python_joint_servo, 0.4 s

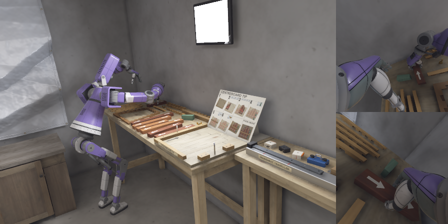R joints 107 27 -62 60 94 -75 -46, 647 -106 26, 0 0 -100, 30 95 0, 25, tips 15 20 124, 14 75 125, 6 44 69, -10 40 61. L joints 148 23 -79 100 81 -98 75, 508 5 267, 0 0 -100, -100 0 0, 96, tips 15 12 123, 21 -106 124, 4 -106 125, -13 -107 122. Torso joints 350. Base. Camera -1188 -2056 703, 68 67 -28, 68 -73 -10
right.servo_j([1.876, 0.480, -1.079, 1.040, 1.645, -1.309, -0.811])
right.gripper.move(0.025)
right.move_thumb(0.015, 0.020, 0.124)
right.move_index(0.014, 0.075, 0.125)
right.move_middle(0.006, 0.044, 0.069)
right.move_ring(-0.010, 0.040, 0.061)
left.servo_j([2.588, 0.403, -1.380, 1.739, 1.422, -1.713, 1.309])
left.gripper.move(0.096)
left.move_thumb(0.015, 0.012, 0.123)
left.move_index(0.021, -0.106, 0.124)
left.move_middle(0.004, -0.106, 0.125)
left.move_ring(-0.013, -0.107, 0.122)
torso.move(0.350)
base.move(0.000, 0.000, 0.000)

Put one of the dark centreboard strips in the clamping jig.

right.servo_j([1.896, 0.480, -1.073, 1.044, 1.647, -1.329, -0.798])
right.gripper.move(0.010)
right.move_thumb(0.017, 0.048, 0.117)
right.move_index(0.019, 0.047, 0.117)
right.move_middle(0.006, 0.044, 0.065)
right.move_ring(-0.010, 0.041, 0.058)
left.servo_j([2.588, 0.404, -1.379, 1.740, 1.422, -1.713, 1.310])
